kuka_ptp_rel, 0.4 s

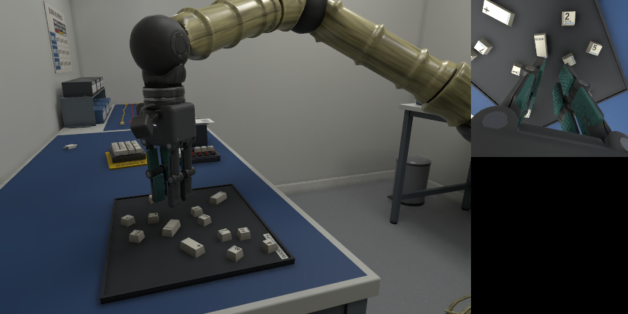R joints 124 19 60 89 -57 -76 -1, 776 18 922, 0 -1 -100, 85 -52 0, 24. Torso joints 444. Camera 652 521 1129, 3 -96 -28, -100 -3 -1

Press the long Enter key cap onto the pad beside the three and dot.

PTP_REL {A1 -2.76, A2 -4.14, A3 2.31, A4 -2.50, A5 -1.23, A6 0.07, A7 -14.79}
